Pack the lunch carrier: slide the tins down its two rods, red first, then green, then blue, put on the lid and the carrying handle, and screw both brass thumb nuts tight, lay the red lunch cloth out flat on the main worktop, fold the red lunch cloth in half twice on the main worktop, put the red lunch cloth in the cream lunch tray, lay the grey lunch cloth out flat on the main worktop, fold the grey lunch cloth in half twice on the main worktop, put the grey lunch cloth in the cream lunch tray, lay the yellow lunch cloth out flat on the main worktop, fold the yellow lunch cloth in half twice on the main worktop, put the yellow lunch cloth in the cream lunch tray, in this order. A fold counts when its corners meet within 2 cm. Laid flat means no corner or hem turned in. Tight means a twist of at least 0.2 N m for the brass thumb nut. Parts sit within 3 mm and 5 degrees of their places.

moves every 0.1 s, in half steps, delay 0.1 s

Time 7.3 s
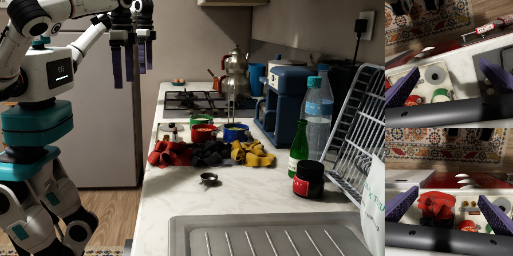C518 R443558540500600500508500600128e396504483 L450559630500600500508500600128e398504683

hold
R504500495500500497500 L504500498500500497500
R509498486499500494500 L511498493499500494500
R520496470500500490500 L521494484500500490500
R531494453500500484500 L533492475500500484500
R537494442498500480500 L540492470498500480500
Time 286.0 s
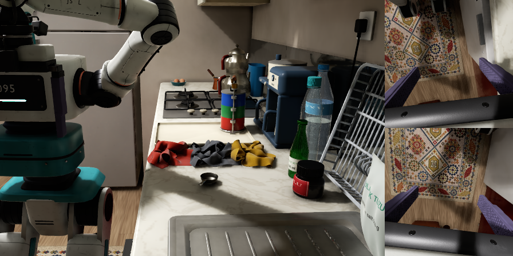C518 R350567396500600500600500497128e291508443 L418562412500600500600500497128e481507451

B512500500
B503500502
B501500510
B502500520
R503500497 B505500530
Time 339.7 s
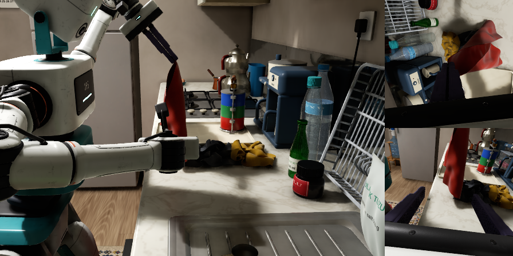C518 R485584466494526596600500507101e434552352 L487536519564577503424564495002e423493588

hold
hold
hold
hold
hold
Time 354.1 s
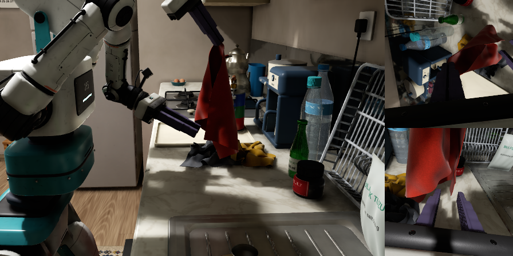C518 R505583488589543482480500402036e457500449 L518521493557577530433564464002e441490534

R529514493e527524486
R517508495
R507504498
hold
hold
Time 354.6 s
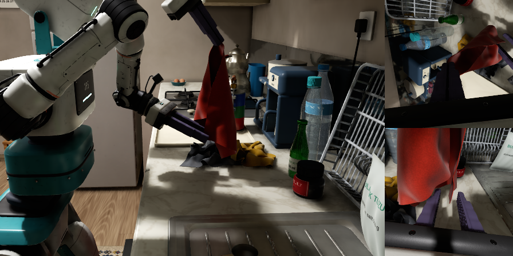C518 R512587486589543482480500402036e463505446 L518521493557577530433564464002e442489534

hold
hold
R500500500498500499465
hold
R502500501500500500500
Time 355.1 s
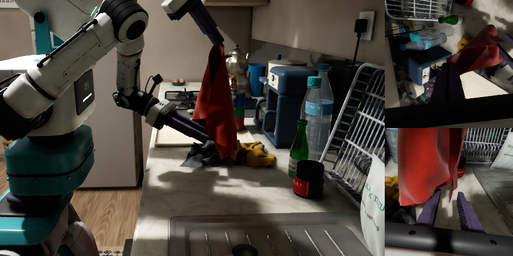C518 R512587486589542482480500402036e463505446 L518521493557577530433564464002e442489534

hold
hold
hold
hold
hold
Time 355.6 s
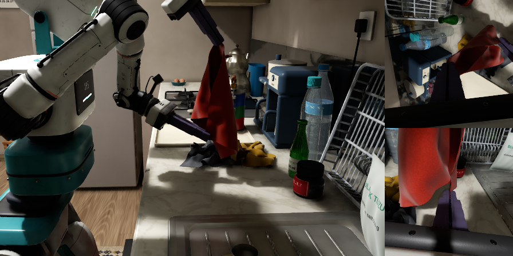C518 R512587486589542482480500402002e463505446 L518521493557577530433564464002e442489534

hold
hold
hold
hold
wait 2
R501498496497496503500 L502502501
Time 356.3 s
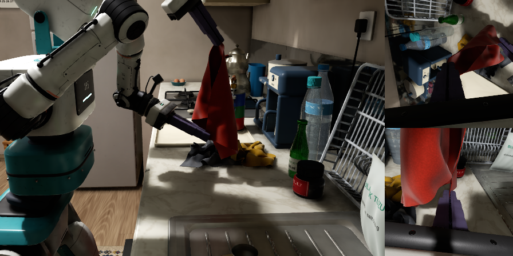C518 R512587486589542482480500402002e463505446 L518521493557577530433564464002e442489534

R502496491493494505500 L503504503500502500500
R507492485489488507500 L506508502500506500500e496496512
R510490478484484510500 L507510503498508499500
R511488473481482513500 L506510505497510500500
R513488472481480513500 L507512503497510500500
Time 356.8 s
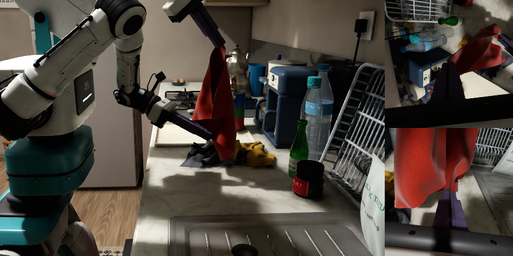C518 R513585483588546486489491401002e462502439 L520523494558576528432565466002e441489536

R513488472480480512500 L511514506497510500500
R513488472480480512500 L511514506497510500500
R511488473481480513500 L509512505498510499500
R513488472481482513500 L509512505498510499500
R513488472480480512500 L509512505497510500500
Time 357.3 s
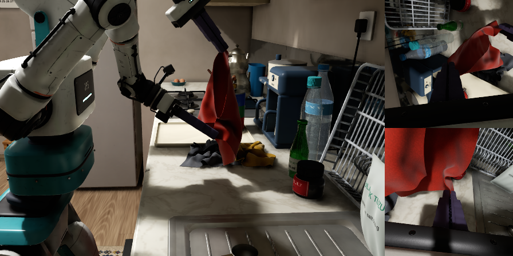C518 R517582475584554493509473404002e459497422 L522526495561577521429564472002e442489544

R511488473479480514500e478488451 L508512506497510500500
R510490472480480515500e477490453 L508512506498510499500
R513488472481480513500 L509512505498510499500
R513488472480480512500 L509514505497510500500
R513488472480480512500e491510451 L509514505497510500500
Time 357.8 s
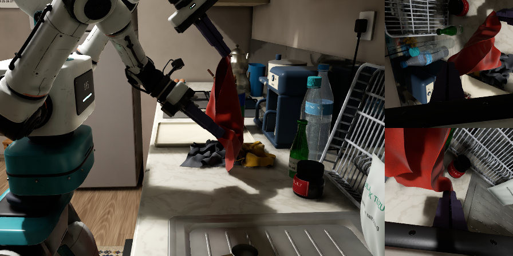C518 R520579467577564497531459414002e454495408 L525529496563577513427564477002e444490551

R511488470480480512500e497520446 L512516504496508499500
R512486469480480512500e494516454 L513520503494506501500
R518478468480480509500e489510460 L514522501494504501500
R522472469481478505500e490516456 L514522501494506501500
R524470468482476503500e495524452 L514522501493506499500
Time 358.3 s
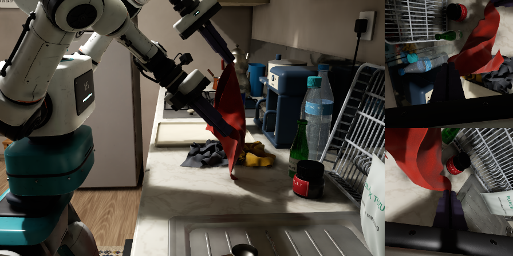C518 R524574459570571499551448431002e451498395 L528535497564577505425563480002e446493557

R524470468482476503500e493520458 L513522500493504499500
R524468468479476504500 L513522503494504501500
R524468468479476504500 L513522503494506501500
R524468468480476502500 L514522501492506501500
R524470468482476503500 L514520501492504501500
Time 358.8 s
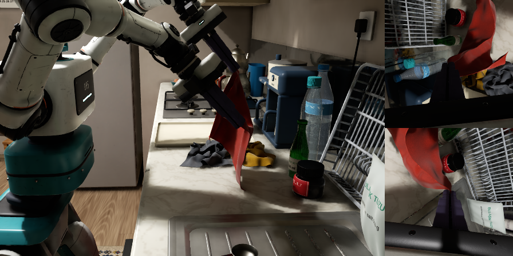C518 R531566450567574501566440455002e449503385 L532541498564577498424562480002e448496562

R524470468481476505500 L512520502494506501500
R524470468479476504500 L512522502494506501500
R524470468480476502500 L513522503493504499500
R524470468482476503500 L514522501493504499500e504510514
R522470466482476503500 L513520500494506501500
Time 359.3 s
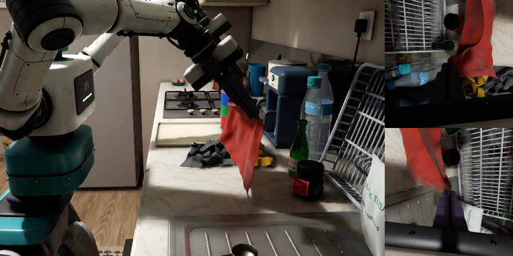C518 R537557441564576503576437482002e447505380 L535546498563577489423561479002e451500568

R521472471482478503500 L510518500494504501500
R515478479486484501500 L509514502496502499500
R510486488492490501500 L506510502497502500500
R505494494
R503500497497498500500 L501500498
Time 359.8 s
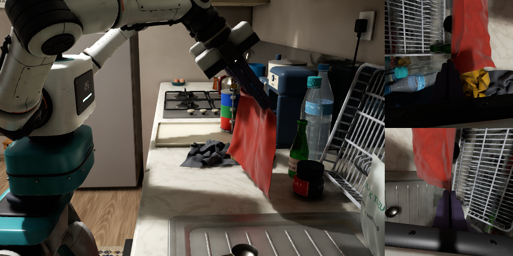C518 R542551435562579504579438504002e448507379 L538551499563576484422560479002e452503571

hold
R500500500500500500500
hold
hold
hold
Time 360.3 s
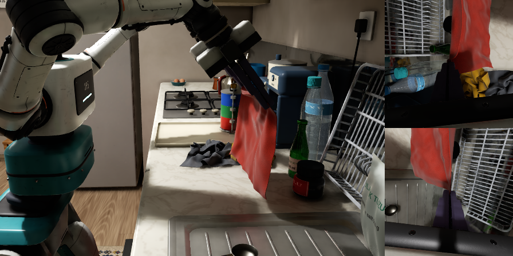C518 R542551434561579503579438505002e448507379 L538551498563576484422559479002e452503571

hold
hold
hold
hold
hold
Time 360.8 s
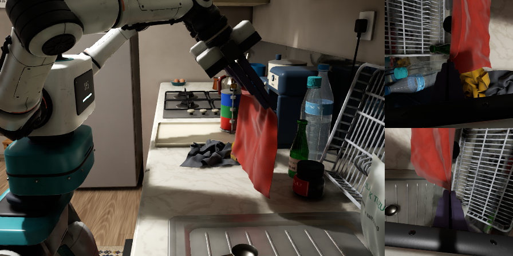C518 R542551434562579504579438505002e448507379 L538551498563576484422559479002e452503571

hold
hold
hold
hold
hold
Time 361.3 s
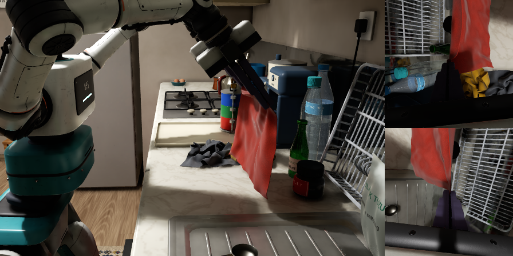C518 R542551434562579504579438505002e448507379 L538551498563576484422559479002e452503571

hold
hold
hold
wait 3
Le509516508
Le526538516
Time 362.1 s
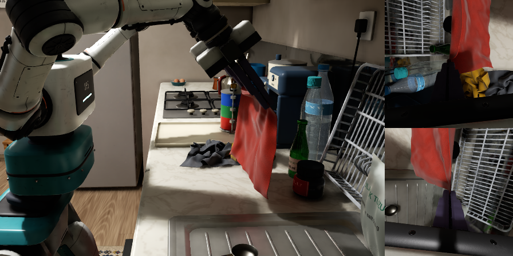C518 R542551434562579504579438505002e448507379 L538551498563576484422559479002e452503571

R500500500 Le535552518
Le536556513
Le535558508
L500500500e533560504
Le532560498
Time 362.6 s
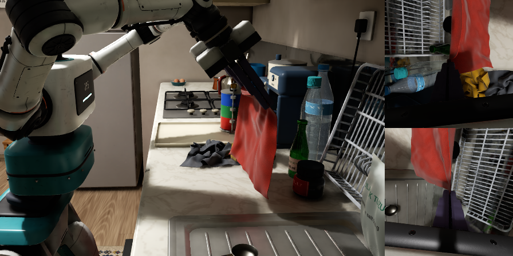C518 R542551434562579504579438505002e448507379 L538551498563576484422559479002e461516574

Le532560492
Le530562488
Le527560483
Le525560479
Le523558475
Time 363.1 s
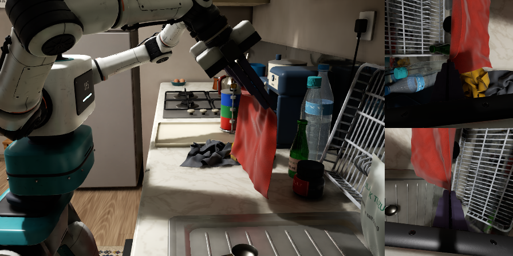C518 R542551434561579504579438505002e448507379 L538551498562576483422559479002e469533572

Le521558468
Le520560460
Le517554457
R509504502 L509504502498500499500e508542478
R519510505e510500513 L519510505494500498500
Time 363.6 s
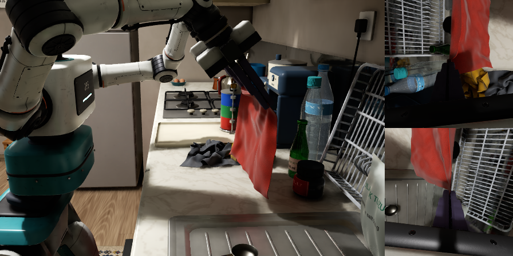C518 R542551434562579504579438505002e448507379 L538551498562576483422559479002e475549562

R526516509e516500515 L528516507488500498500
R529520508e520502514 L531520510484500500500
R523526506e518506509 L525528507482500500500
R516528505e512508504 L515528504481500498500e492552516
R503530503e505508497 L500530503481500498500e490560515
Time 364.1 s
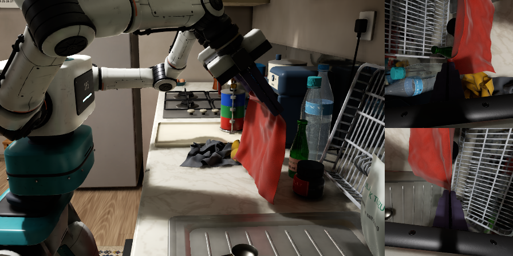C518 R548556436561579503579439505002e452508382 L545556500563574475422557473002e474557565

R491534498e498508490 L490532500483500499500
R481532498 L484532500487500500500
R477528500 L478528498489500501500
R472524500500500503500 L471524497493502502500
R466520498501500506500 L466522498495502503500
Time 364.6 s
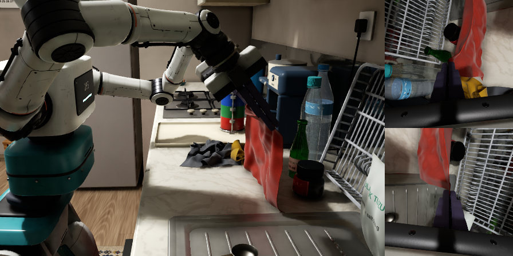C518 R546564436562579504578438505002e451510380 L542564500564568465423553465002e471571570

R464520497 L463520498
R463520498499498504500 L463520498497502503500
R463520498499500504500 L466522498498502506500
R466522498501500506500 L468522498498502506500
R468524498499500507500e498518483 L468524498499504504500
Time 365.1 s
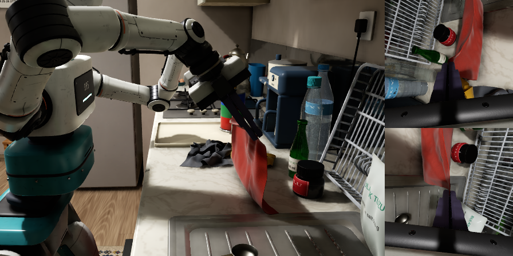C518 R536570435559581504581441505002e448511375 L532570500561569461421550464002e468577573

R470526499499500507500e501520486 L468526498499504504500
R470528499498500506500 L470528499501502506500
R470526499499500504500 L470526499501502506500
R471526497501500506500 L471526497501502506500e489512514
R471528497499500507500 L471528497501504506500
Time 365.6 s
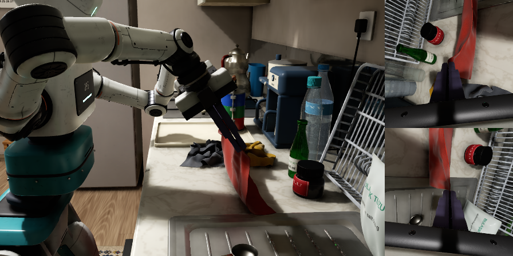C518 R528577435555583503583445505002e447515372 L524577499558571459418547466002e465583575

R473530499499500507500 L473530499501504506500
R474532500501500506500 L474530500499502504500
R478528498501500506500 L478526498499502504500
R484520497 L484520497499502504500
R490510500 L492512501
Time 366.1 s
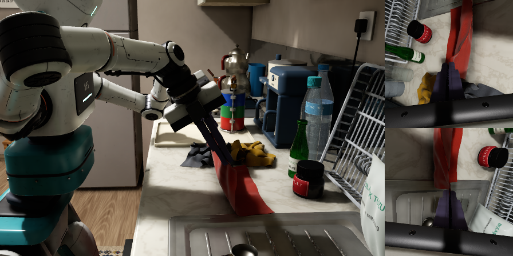C518 R521585434551586503586449505002e446517369 L517585499554573458416543468002e461587578

R497502500499500502500
L500500500
hold
hold
hold
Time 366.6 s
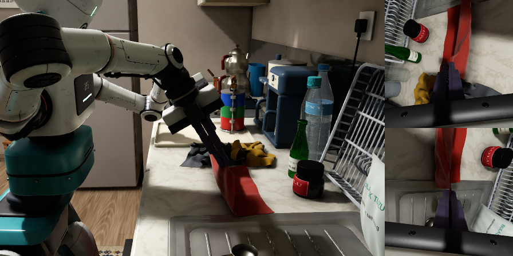C518 R519586434550587503587450505002e446517369 L516586499553574457415542468002e460588579

hold
R497502500 L497500500504500501500
R493502499500500503500 L494502501510502503500
R488504498 L490502500517502504500
R488504498501498506500 L486504501523502506500
R487504497499498507500 L486504501525502507500
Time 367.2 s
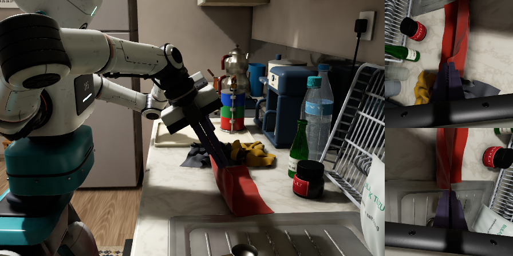C518 R518586434549587503587451505002e446517369 L514586499551577462414543472002e463585577

R486504499499500507500 L486504501524502509500
R487506500 L486504501522502508500
R487506500499500504500 L487504500523502506500e521460484
R486504499499500507500 L486506499523502506500e520448488
R486504499501500506500 L486504501522502508500e517446488
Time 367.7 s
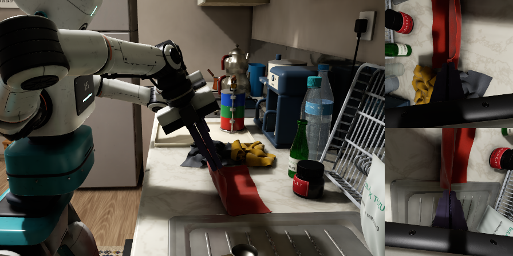C518 R514588434544590503590456506002e446518369 L511588499545587480411542483002e469576570

R490504500501500506500 L489502501518502507500e512458494
R493504499 L492502501513500503500e508470496
L496502502507500501500
hold
hold
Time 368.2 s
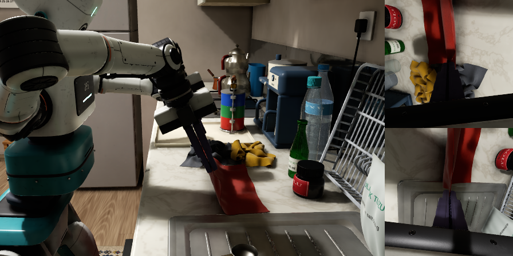C518 R512589434541591503591459506002e445518368 L508588499542591493409541490002e473566568

hold
hold
L501500498e499490507
Le499472517
Le498464522
hold
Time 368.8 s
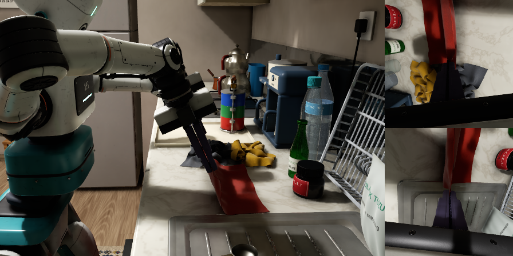C518 R512589434541591503591459506002e445518368 L508589499542591493409541490002e472563570

R500498500
hold
hold
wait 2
R496506499 L494506501502504501500
R488512498500500503500e498496499 L487512500503508503500
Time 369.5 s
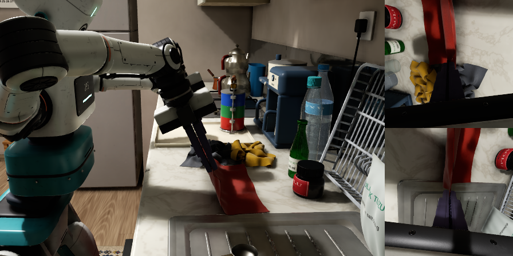C518 R512588434541591503591459506002e445518368 L508589499541591493409541491002e472560571

R483520499499500504500e500500497 L483520499505512504500
R477522500499500504500e503514493 L478524498506514502500e497494510
R476526498501500506500e504526488 L477526497506514502500e496484515
R477526497501500506500e502520491 L476524498507516503500e497492513
R477526500499500507500e501510496 L477526500506516505500e495506506
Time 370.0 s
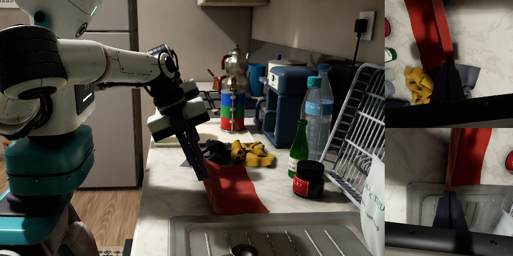C518 R506594433537593503593463506002e445521367 L503594499539592493408539503002e471559573

R477524500 L477526500505516504500
R476526498499500504500 L476526498505516504500
R476526498501500506500 L477526497507516503500
R476526498499500507500 L477524497507516503500
R477526500499500507500 L476524498505514504500
